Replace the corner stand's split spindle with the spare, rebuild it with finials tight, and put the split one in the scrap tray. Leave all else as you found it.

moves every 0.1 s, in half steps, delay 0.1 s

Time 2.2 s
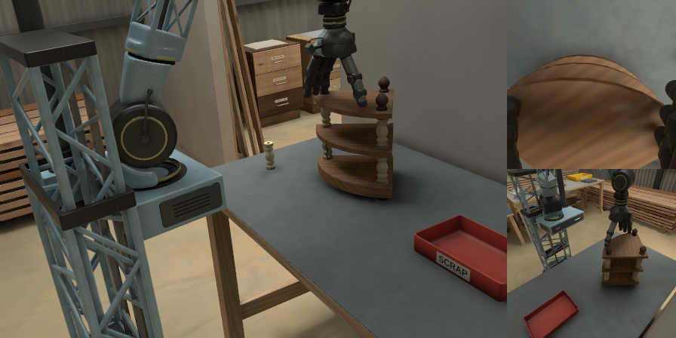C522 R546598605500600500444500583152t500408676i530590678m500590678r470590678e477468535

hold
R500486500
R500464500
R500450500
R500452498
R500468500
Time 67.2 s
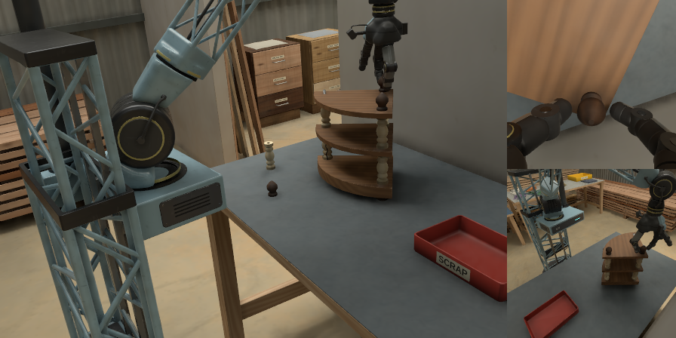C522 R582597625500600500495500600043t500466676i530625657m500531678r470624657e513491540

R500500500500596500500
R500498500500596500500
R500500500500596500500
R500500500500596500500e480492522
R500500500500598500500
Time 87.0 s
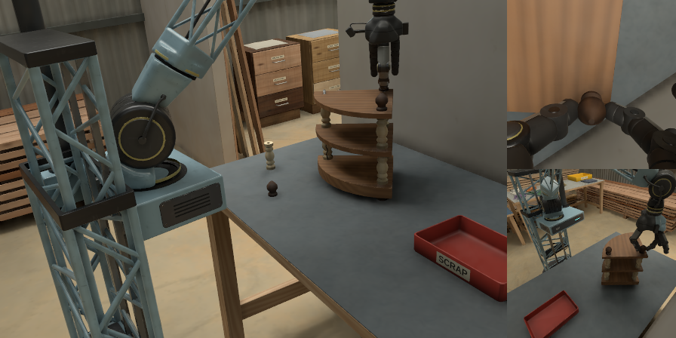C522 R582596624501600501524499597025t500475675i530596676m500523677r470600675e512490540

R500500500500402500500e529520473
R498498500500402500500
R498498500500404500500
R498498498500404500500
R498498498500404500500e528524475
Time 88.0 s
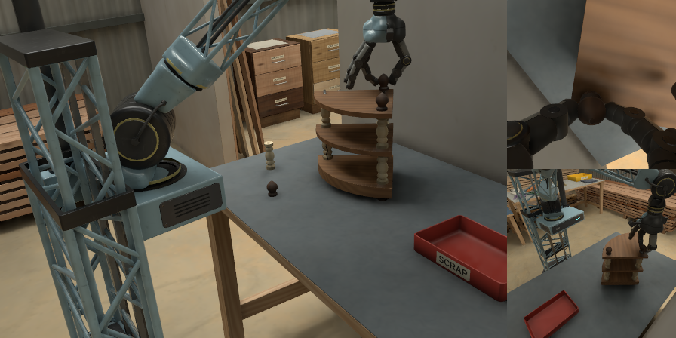C522 R582596625500600501401500512025t500475675i530596676m500523678r470599675e525500528

R500500498500404500500
R500500500500404498500
R500500500500408500500e526532479
R500500498500438500500
R500500500500472500500
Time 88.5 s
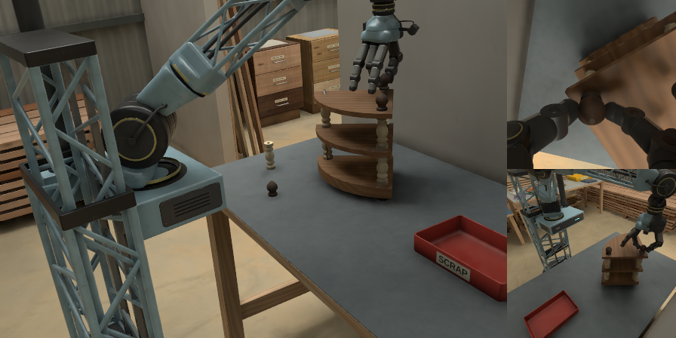C522 R582596624500600500431500428025t500475675i530596676m500523678r470599675e532508523

hold
hold
hold
R500496500
R500492500
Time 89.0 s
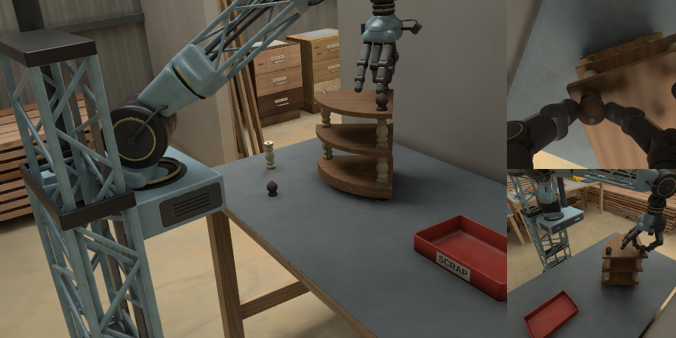C522 R582596624500600500440500420025t500475675i530596676m500523678r470599675e533509522

R500488500
R500488500
R500492500
hold
hold
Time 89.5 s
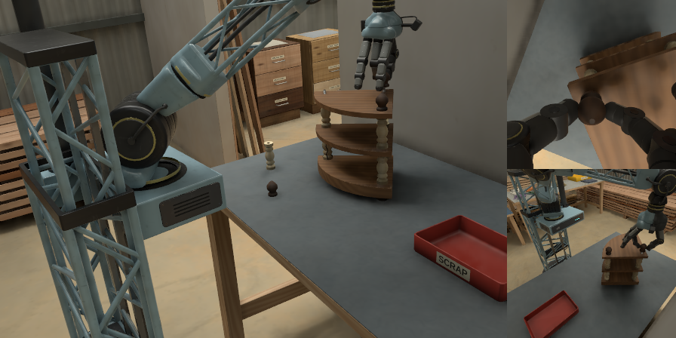C522 R582594624500600500440500420025t500475675i530596676m500523678r470599675e532508522

R499476494500508500500
R501456488500520500500
R505454467500548500500
R507472451500576500500
R510484439500594500500e461454470
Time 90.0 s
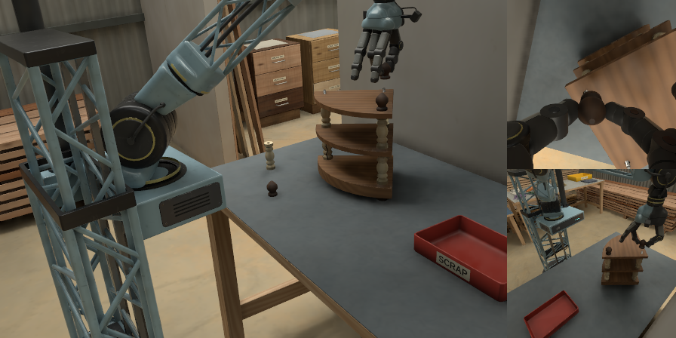C522 R582587622500600500429500430025t500475675i530596676m500523678r470599675e529504521

R508484437500598500500e457456472
R510486437500598500500e455456476
R510488437500598500500e452454483
R510486437500598500500e452456485
R508488437500596500500e453458489
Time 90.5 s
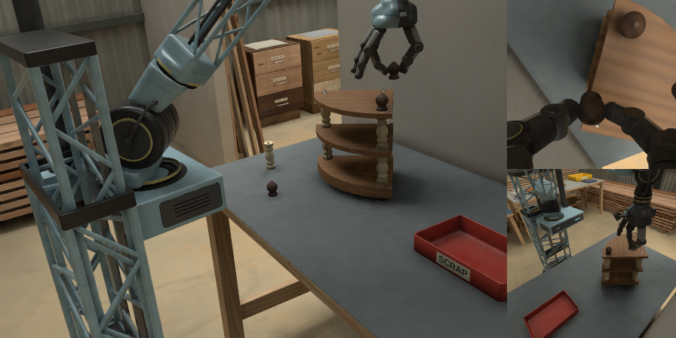C522 R585584606501600501400501507025t500475675i530596676m500523678r470599675e518492515

R508490439500596500500e453460491
R508492437500598500500e455462495
R507496435500598500500e455466496
R505500435500598500500e456470498
R501506436500598500500e458472498
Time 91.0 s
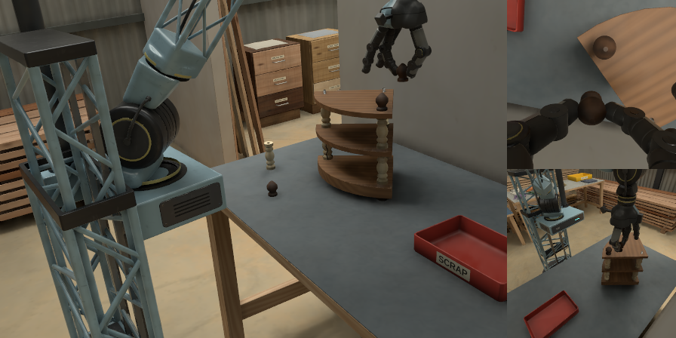C522 R587582589502600501447500585025t500475675i530596676m500523678r470599675e506482512

R499512434500598500500
R495526430502596500500
R491540429502596500500
R485562429500592500500
R479580432500584500500
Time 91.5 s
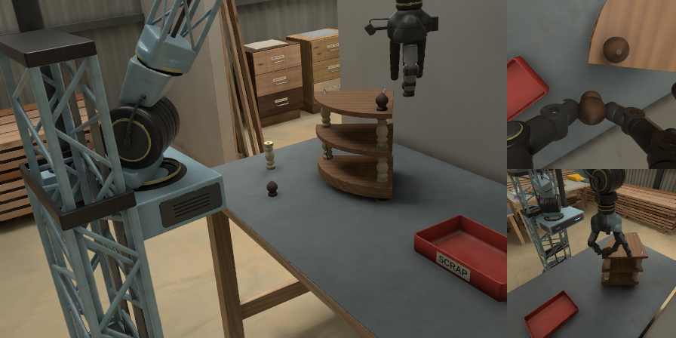C522 R586588571502600501529498596025t500475675i530596676m500523678r470599675e496476512

R472596441500568500500
R466602447502556500500
R465606453500546500500e516508494
R467608455500542500500e522512496
R467608455500540500500
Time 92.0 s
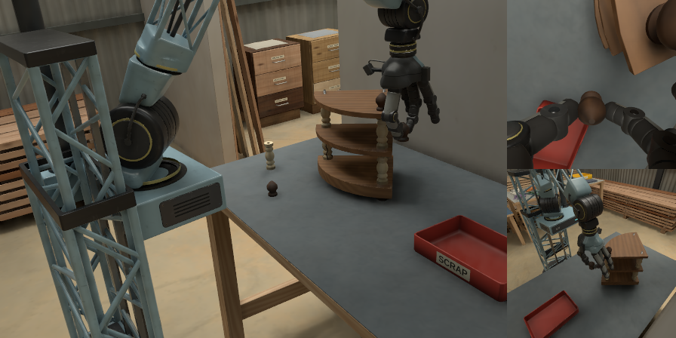C522 R579610559502600501571498570025t500475675i530596676m500523678r470599675e495475513

R465606455502542500500
R465606455500542500500
R467608455500540500500
R472610463500534500500
R477608470500526498500
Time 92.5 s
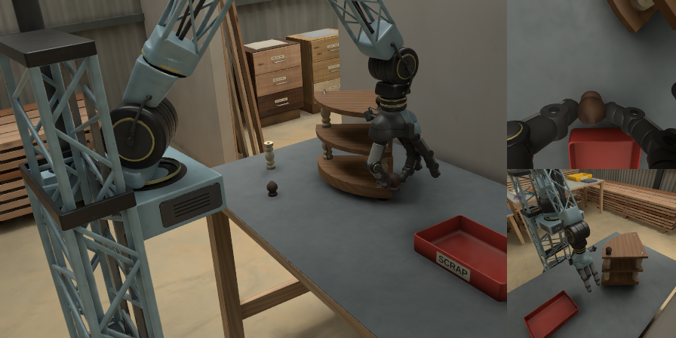C522 R570641547502600501593498537025t500475675i530596676m500523678r470599675e503480514

R486596483500516498500
R495578494
R498554500
R500534500t500514495i500499500m500478491
R500516500t500505499m500492498
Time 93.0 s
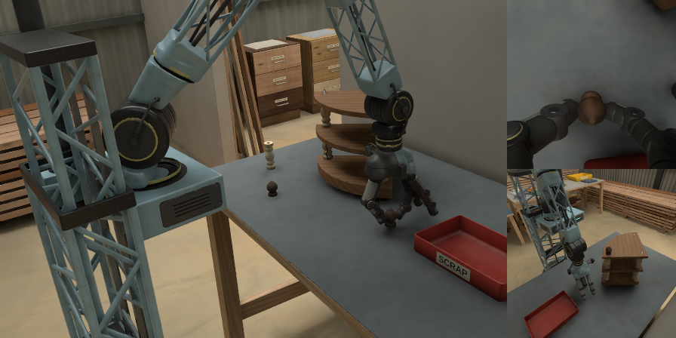C522 R568660544502600501596497527025t500475675i530596676m500523678r470599675e516490519

Rt500499500i500501500m500500501
R500500500i500501500m500501500
Rt500499500
Rm500500499
Rt500497500m500502500
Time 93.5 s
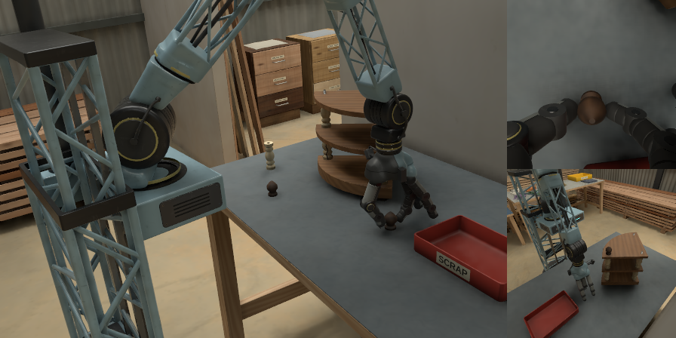C522 R568662544503600501596497528029t500473676i530596676m500525678r470599675e517492520

Rt500493500i500509495m500507500r500508495
Rt500492500i500516491m500507500r500514491
Rt500495500i500520487m500505500r500515490
Rt500498500i500518487m500501500r500515489
Ri500513490r500513490
Ri500509493
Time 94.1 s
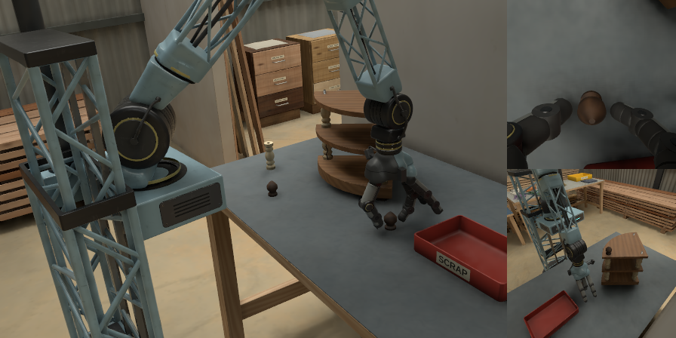C522 R568662544503600501596497528043t500466676i530615664m500532678r470615665e517492520

Rr500505496
Rr500502498
hold
hold
R500476500
R500446500t500499500m500501500e466470477
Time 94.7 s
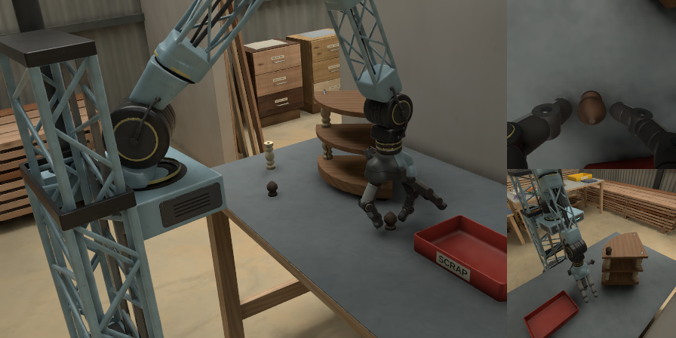C522 R568662544503600501596497528042t500466676i530624657m500532678r470624657e517492520

R500412500500506500500
R498394500500516502500
R500382502502534502500
R500378500502548502500
R500378500502558502500
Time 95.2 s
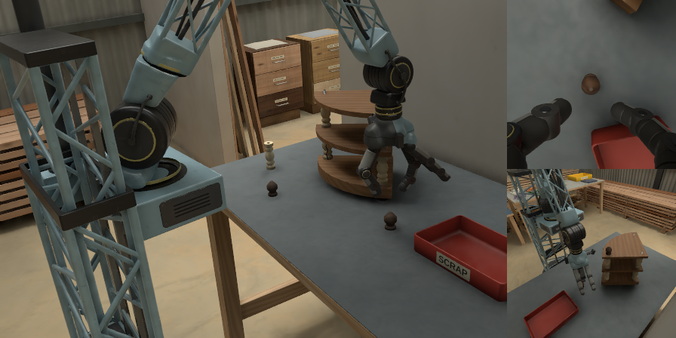C522 R568638544503600501599497512044t500465676i530624657m500532678r470624657e503480516

R500378502500560502500
R500378502500560502500
R502378502500560502500
R503380508500566502500
R504384522500572502500
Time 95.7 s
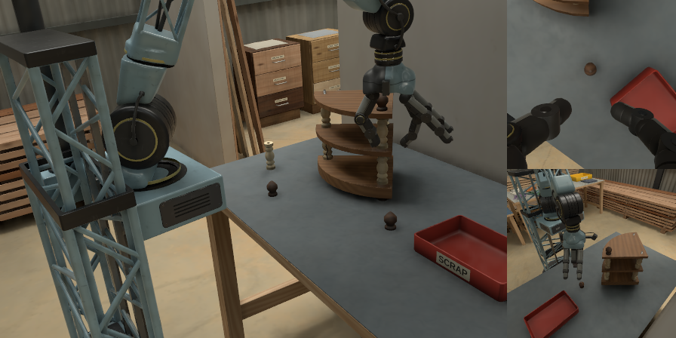C522 R568608544503600501592498461044t500465676i530624657m500532678r470624657e481468519

R504406542500576502500e463486512
R506430558500576504500
R509452569500576504500
R510470581502574502500
R509486588500572500500
